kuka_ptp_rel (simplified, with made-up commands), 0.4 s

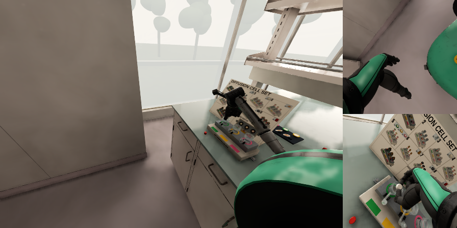R joints 12 57 20 89 20 -94 58, 418 -663 952, 1 0 -100, 20 -98 0, 6, tips 18 32 106, 18 61 108, 7 45 63, -10 43 56, -22 42 51. L joints -25 9 0 60 3 0 -4, 131 312 419, -13 16 -98, -99 7 14, 96, tips 15 12 123, 21 -106 124, 4 -106 125, -13 -107 122, -28 -104 102. Torso joints 268. Base. Head -32 28. Camera 122 -48 1342, 70 -47 -54, -53 -85 5

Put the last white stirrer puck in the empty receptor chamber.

R: GRIP(9.4)
R: SET_thumb({thumb_x -0.4, thumb_y -6.6, thumb_z 2.1})
R: SET_index({index_x -1.0, index_y 6.6, index_z 1.8})
